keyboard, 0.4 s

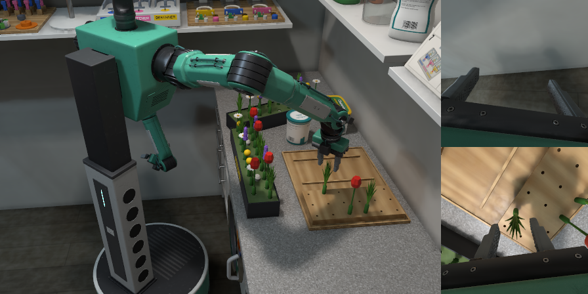R 358 870 1166, 8 99 10, 76 0 -65, 49. L -396 1352 1864, -54 44 72, 75 64 16, 110. Base. Camera 1939, -1 56 83, 100 2 0

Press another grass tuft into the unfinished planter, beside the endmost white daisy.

R> f25
